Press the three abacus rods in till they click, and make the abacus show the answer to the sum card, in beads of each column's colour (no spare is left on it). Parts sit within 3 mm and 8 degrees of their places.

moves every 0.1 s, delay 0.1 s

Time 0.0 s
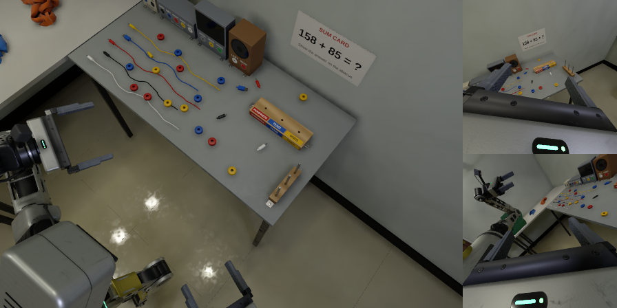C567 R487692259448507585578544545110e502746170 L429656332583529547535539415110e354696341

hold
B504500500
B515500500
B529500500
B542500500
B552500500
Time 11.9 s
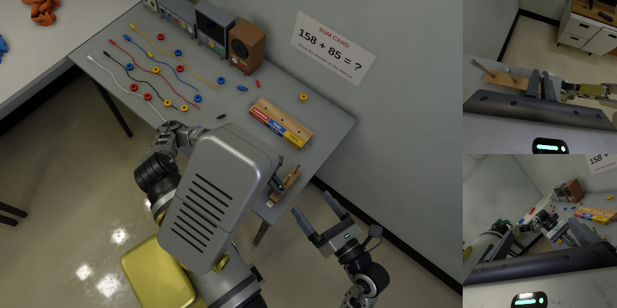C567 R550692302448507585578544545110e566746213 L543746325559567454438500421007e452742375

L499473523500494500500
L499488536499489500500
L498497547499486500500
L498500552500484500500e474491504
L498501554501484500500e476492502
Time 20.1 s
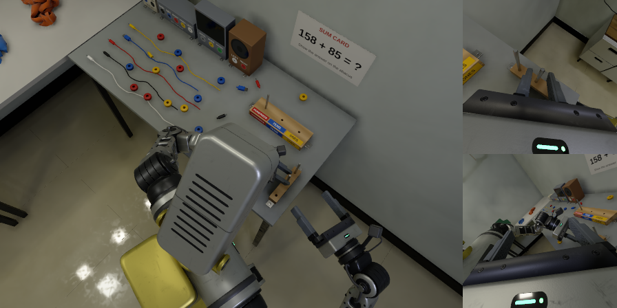C567 R550692302448507585578544545110e566746213 L551752336571567480472500404030e451747369

L505501498500500500500
L501501499
hold
hold
L500500500500500500470
hold
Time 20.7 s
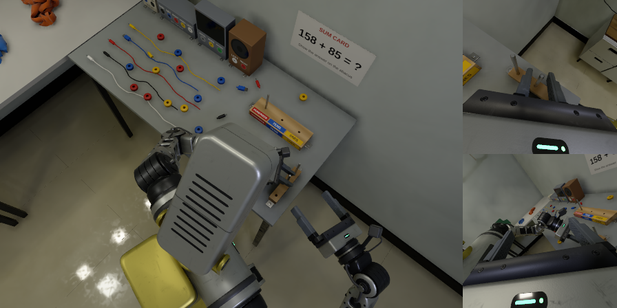C567 R550692302448507585578544545110e566746213 L553752336571567480472500404030e452748368

hold
hold
hold
hold
L500492500
L500482501
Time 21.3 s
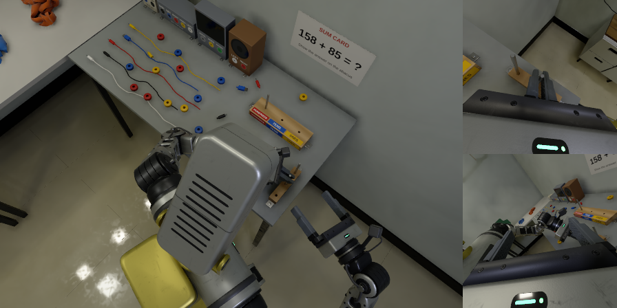C567 R550692302448507585578544545110e566746213 L553751336571567479472500404007e453747369

L500470503
L500464508500499500500
L500473524500495500500
L501487540500491500500
L502496548500489500500e488494506
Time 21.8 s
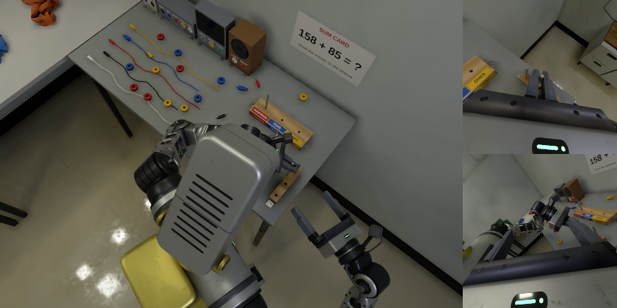C567 R550692302448507585578544545110e566746213 L553737346573567485479500402007e457741374

L502500551500488500500e487495505
L501502552500488500500e487495505
L501502552500488500500
L501502552500488500500
L501502552500488500500
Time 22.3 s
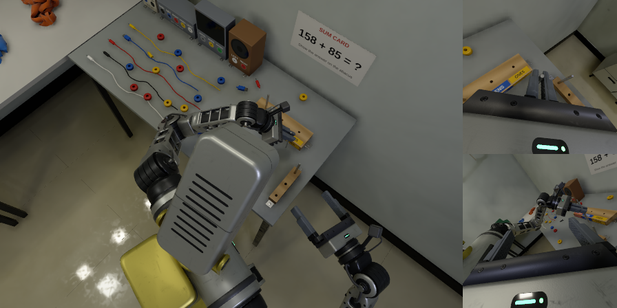C567 R550692302448507585578544545110e566746213 L554738374574567501502499400007e451738377

L500502551501488500500
L500503547501488500500
L500509541500490500500
L500514533500492500500
L500513523501495500500
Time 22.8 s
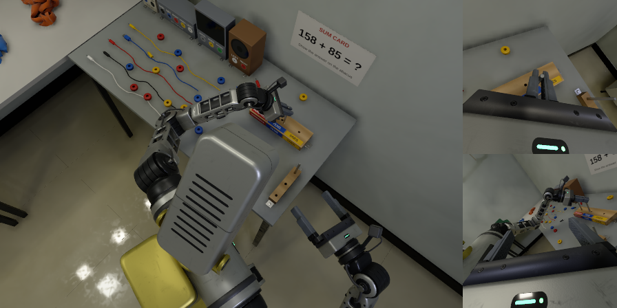C567 R550692302448507585578544545110e566745213 L554742400572567516522500402007e450737379

L500510513501496500500
L500506505500498500500
hold
L500500500
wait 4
L500501500
L500503501
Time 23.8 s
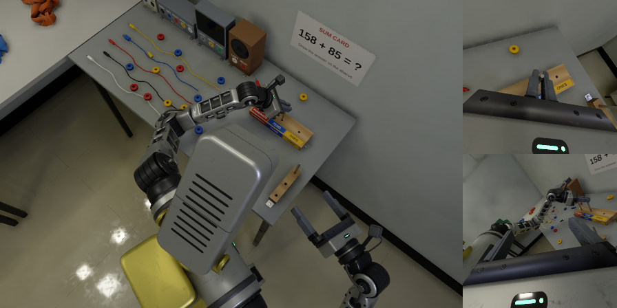C567 R550692302448507585578544545110e566745213 L554744402572567518524500403007e450737378

L500507501
L500510500
hold
L500502500
hold
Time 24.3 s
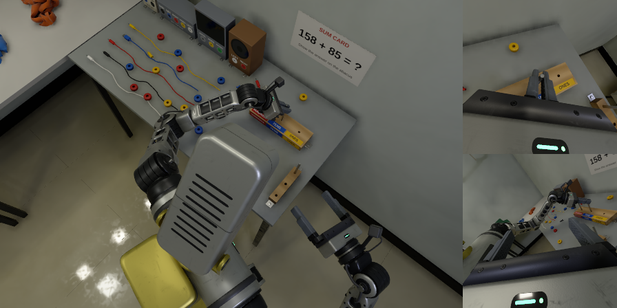C567 R550692302448507585578544545110e566746213 L554748402572567518524500403007e449738377

hold
L500504500
L500508500
L501509500
L502508500
L503509501
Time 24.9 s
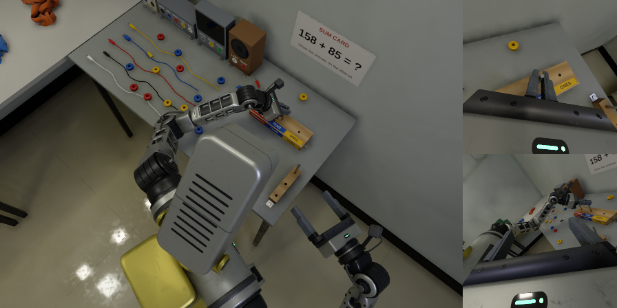C567 R550692302448507585578544545110e566745213 L554750402572567518524500403007e449739377

L503511501
L502512501
L501510501
L500506500
L498502500
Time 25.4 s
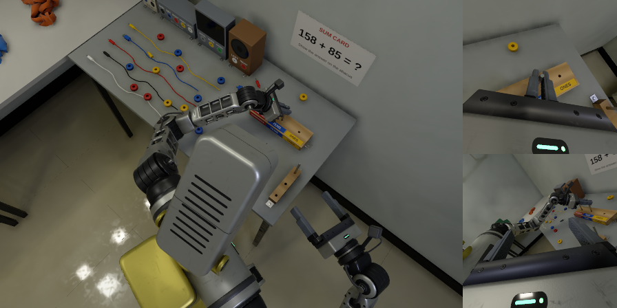C567 R550692302448507585578544545110e565746213 L554750402573566518524500403007e449739376

L497499500
L497497500
hold
hold
hold
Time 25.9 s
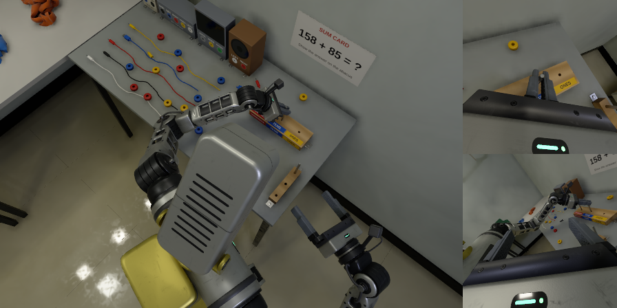C567 R550692303448507585578544545110e566746213 L554750402572567518524500403007e448739377

L499497500500500500523
hold
L499498500
hold
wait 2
L492498497
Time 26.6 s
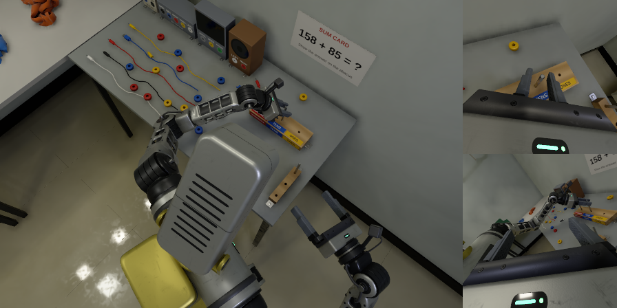C567 R550692302448507585578544545110e566745213 L553749402572567518524500403030e448738377

L482495494
L473492486e473498497
L471491476500501500500
L485496462500505499500
L502501451500508499500
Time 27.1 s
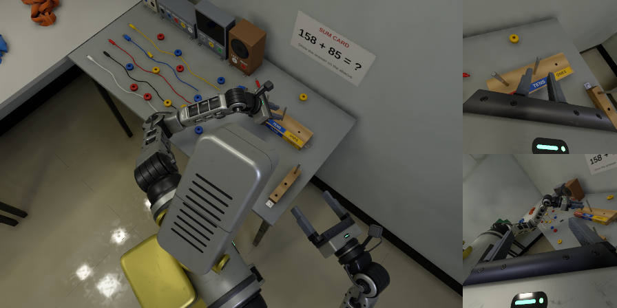C567 R550692302447507585578544545110e566745213 L542746394573567517523500403030e436737375

L511504446500508499500
L513504446500508499500
L513503446500508499500
L512503447500508499500
L511503452500507499500
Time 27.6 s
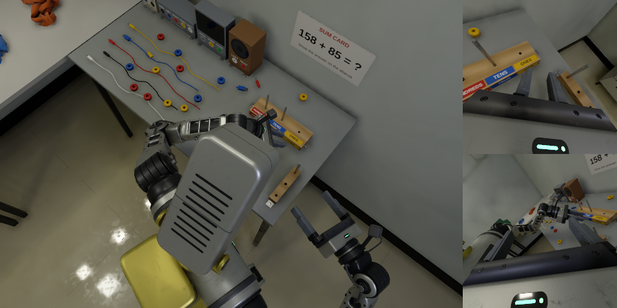C567 R550692302447507585578544545110e566745213 L548747365576565506508500400030e444745370

L509503459500506499500
L507502470499505500500
L504501481500503500500
L502501491500502500500
hold
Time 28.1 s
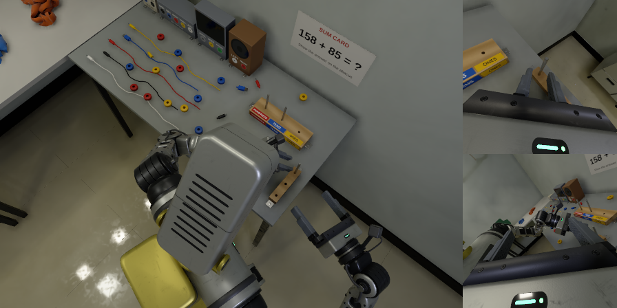C567 R550692302448507585578544545110e566745213 L552748347577564499499500400030e450749366

hold
hold
L506502500
L512504500
L518506500
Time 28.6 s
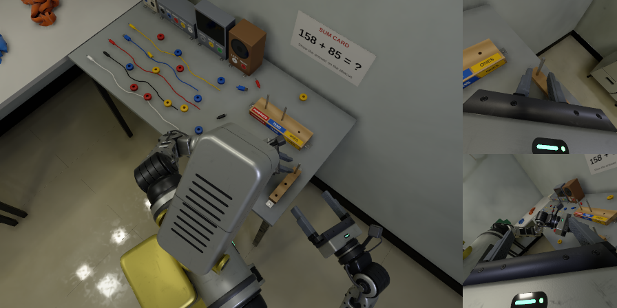C567 R550692302448507585578544545110e566745213 L553749347576565499498500400030e452750366

L520506500
L516506500
L511504500
hold
L502500500
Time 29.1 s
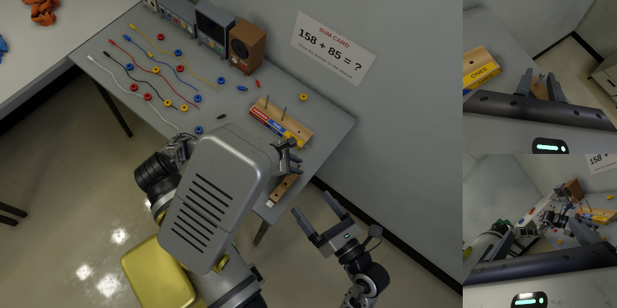C567 R550692302448507585578544545110e566745213 L562752347576565499498500400030e458751364

hold
L500500500500500500470
hold
hold
hold
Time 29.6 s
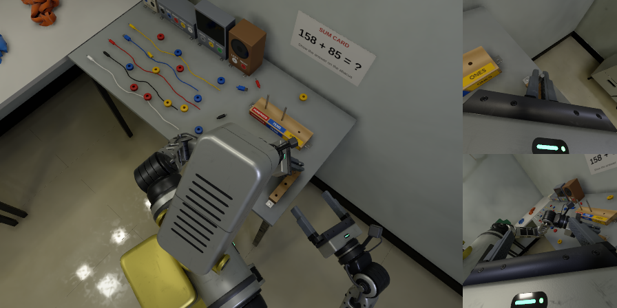C567 R550692302448507585578544545110e566745213 L562752347576565499498500400007e458751364

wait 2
L500492500
L500483500
L500471502
L501465507
L504473523500498500500
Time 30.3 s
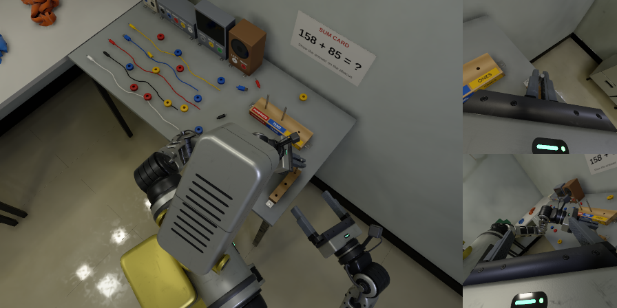C567 R550692302448507585578544545110e566745213 L562741349576565499498500400007e464747367

L507486539500496500500
L508496547500496500500
L509501549500495499500
L509504549500495499500e498495506
L508505547500495500500e500495505
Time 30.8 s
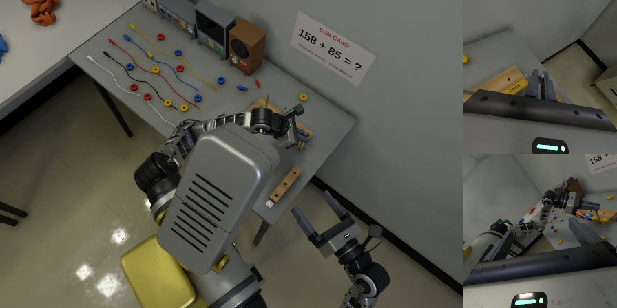C567 R550692302448507585578544545110e566746213 L566738373576564504506500400007e464742373

L506509540500496500500e499496503
L505514532501497500500
L503514521501498500500
L502510512
L501505506500499500500
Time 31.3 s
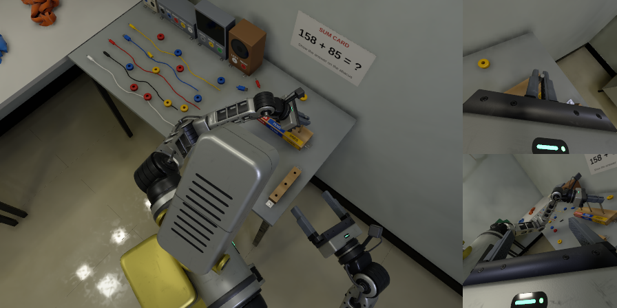C567 R550692302448507585578544545110e565745213 L569744388576564508511500401007e463741374

L500502502
hold
hold
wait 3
L500502500
L500504500
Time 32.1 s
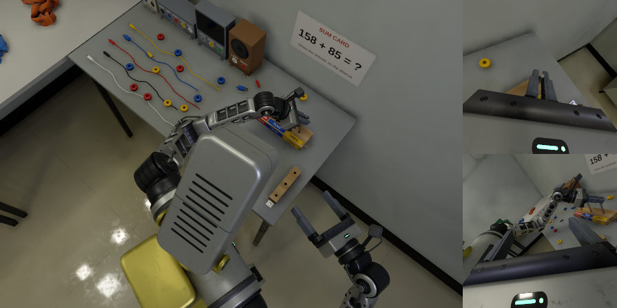C567 R550692302448507585578544545110e566745213 L569745389576564509511500401007e463741374

L500508499
L500509499
L500506500
L500502500
hold
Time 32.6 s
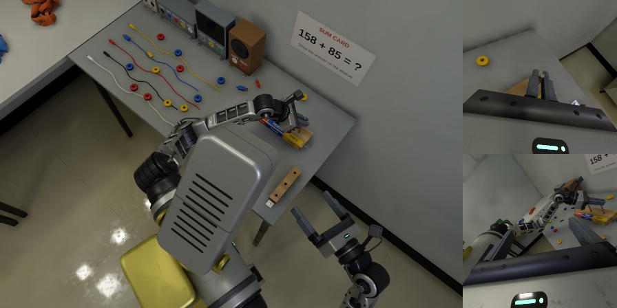C567 R550692302448507585578544545110e566745213 L569748389576564509511500401007e462742373

hold
L500504500
L500508500
L501509500
L502507500
L503509500
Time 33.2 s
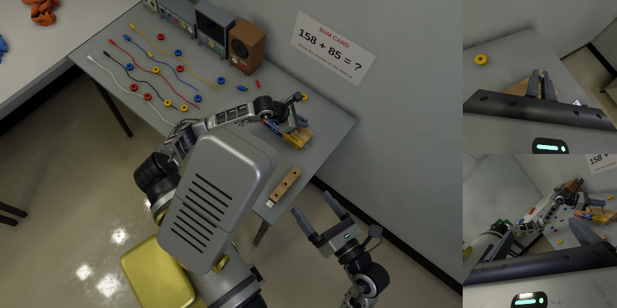C567 R550692302448507585578544545110e565745213 L569750389576564509511500401007e462743372

L503511500
hold
L502510500
L501506500
L499502500
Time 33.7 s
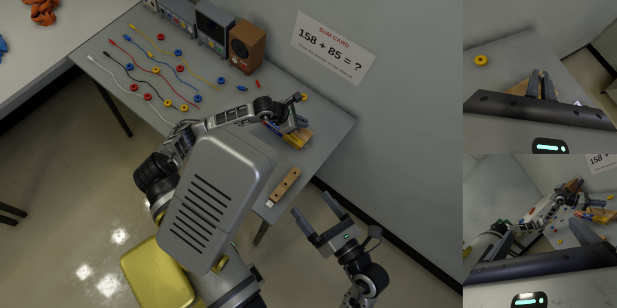C567 R550692302448507585578544545110e565745213 L569750389577563509511500401007e462743372

L499499500
L499497500
hold
hold
L499497500500500500523
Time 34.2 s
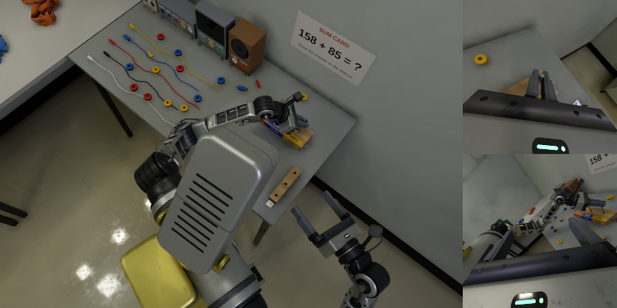C567 R550692303448507585578544545110e566745213 L569750389576564509511500401007e462743373

hold
hold
hold
hold
hold
L491498498
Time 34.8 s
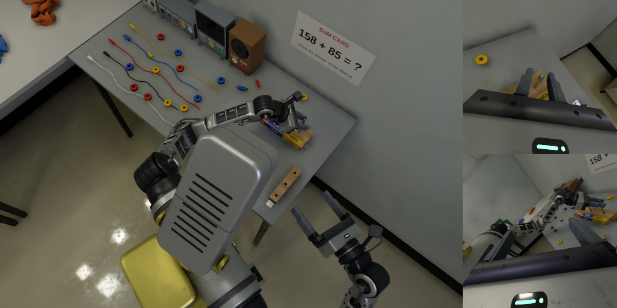C567 R550692302448507585578544545110e565745213 L569749389576564509511500401030e462743373

L479495497
L465496496500499500500
L454499496500499500520
L448504495500498501500e447498496
L446509495499497501500
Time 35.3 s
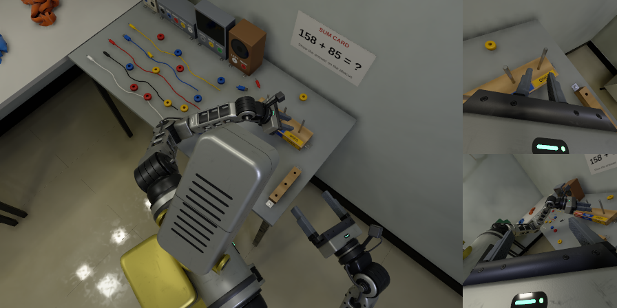C567 R550692302447507585578544545110e566746213 L549748387576564511514500401030e441742373

L446511494499498501500
L446511494500498501500e441488481
L447511494500498501500e449499466
L446511495500497501500e452502457
L445512496500497501500e453497452
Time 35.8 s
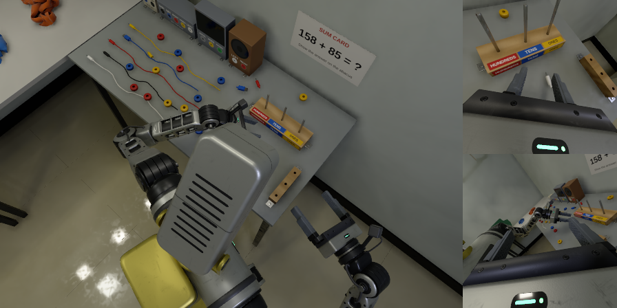C567 R550692302447507585578544545110e566746213 L519754383574565513518500402050e411739359

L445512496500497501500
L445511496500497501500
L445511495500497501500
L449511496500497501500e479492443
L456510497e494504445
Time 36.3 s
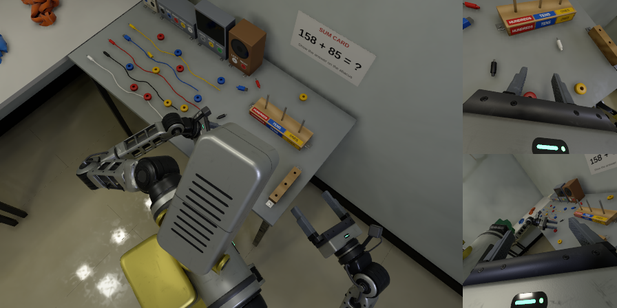C567 R550692302447507585578544545110e566746213 L490759381573566517523500403050e392733329

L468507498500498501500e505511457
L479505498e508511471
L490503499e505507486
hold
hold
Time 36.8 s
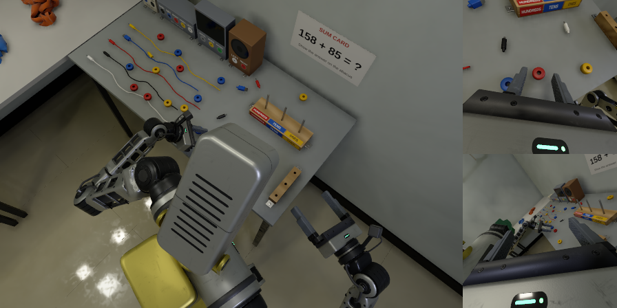C567 R550692302448507585578544545110e566746213 L480762380572567518524500403050e394737315

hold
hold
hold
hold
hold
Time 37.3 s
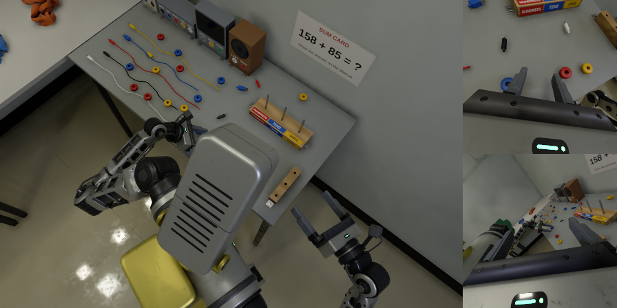C567 R550692302448507585578544545110e566746213 L480762380572567518524500403050e394737316

hold
L503501498500502500500
L507502495500505500500
L511504493500508500500
L514506492500509500500
L513511493500506500500
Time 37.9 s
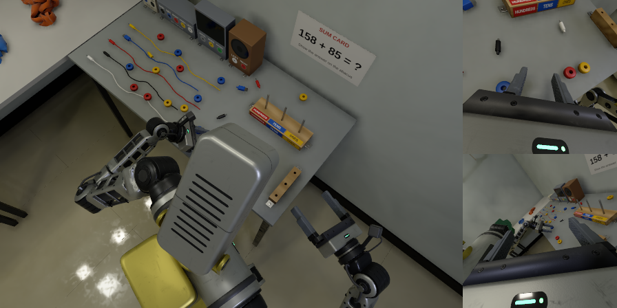C567 R550692302448507585578544545110e566746213 L484763378573567512516500401050e395738320

L511516496500503500500
L507516499
L504511500
L501506500
hold
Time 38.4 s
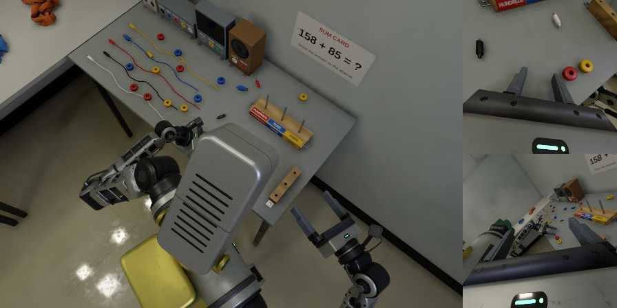C567 R550692302448507585578544545110e566746213 L488770376574567509512500401050e397740320

hold
L500500500500500500460
L500500500500500500460
L500500500500500500467
hold
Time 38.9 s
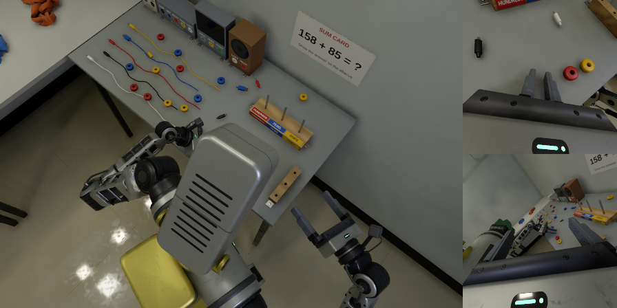C567 R550692302448507585578544545110e566746213 L488770376574567509512500401008e397740320

hold
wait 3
L500500500500500500540
L500500500500500500540
L500500500500500500540
L500500500500500500520
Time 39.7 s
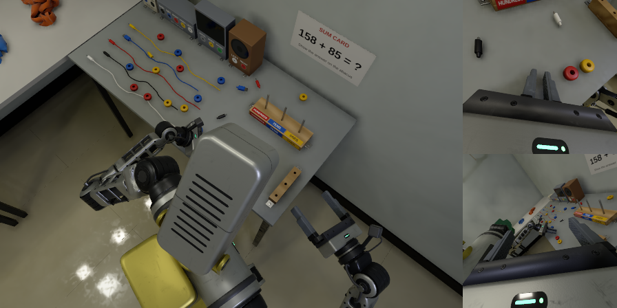C567 R550692302448507585578544545110e566746213 L488770376574567509512500401040e397740320

hold
hold
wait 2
L497495500
L494489499
L491485498
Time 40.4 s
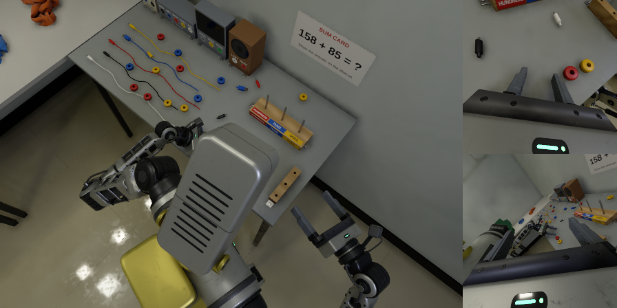C567 R550692302448507585578544545110e566746213 L487768376574567509512500401050e396739320

L489484499
L491487499
L494491499
L497495500
hold
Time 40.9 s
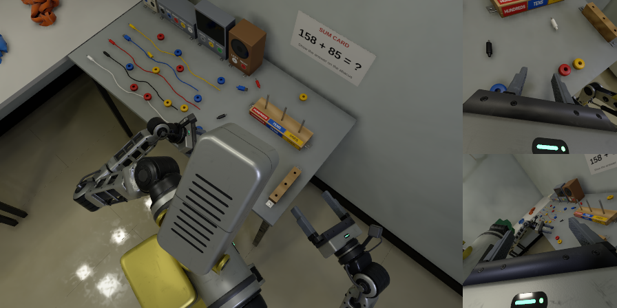C567 R550692302448507585578544545110e566746213 L483762375574567509512500401050e393736319

L500500500
hold
hold
L503501497500502500500
L506501493500505500500
L509501488500509500500
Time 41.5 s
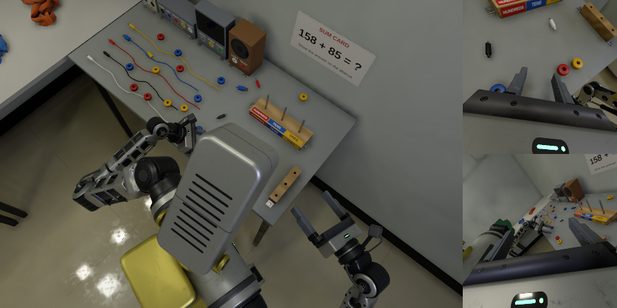C567 R550692302448507585578544545110e566746213 L484762373574567505506500400050e394736319

L513501483500513500500
L515502480499515500500
L515502480499516500500
L514502481500515500500
L513503483500513500500
